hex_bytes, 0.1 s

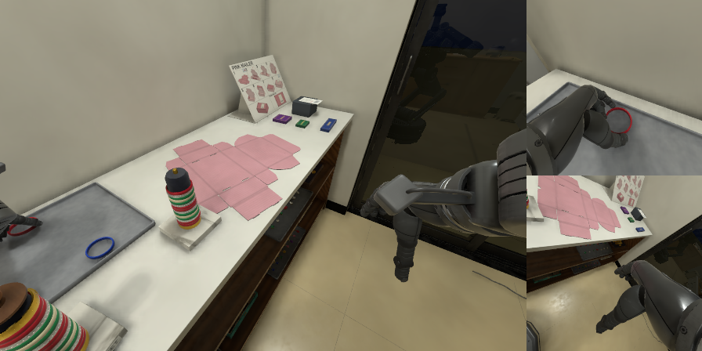R 194 286 214, 0 100 0, 0 0 100, 96, tips 15 -12 123, 21 106 124, 4 106 125, -13 107 122, -28 104 102. L -627 434 360, -10 82 56, 98 -1 19, 38, tips 15 -9 125, 15 -82 125, 6 -43 68, -10 -41 61, -21 -40 55. Base. Camera 1264, 0 60 80, 100 0 0

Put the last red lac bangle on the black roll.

80080080080080080000080080080080080080080080080080080080080080080084C8747BF7AC80D873C1D800800800800800800800800800800800800800800800800800800
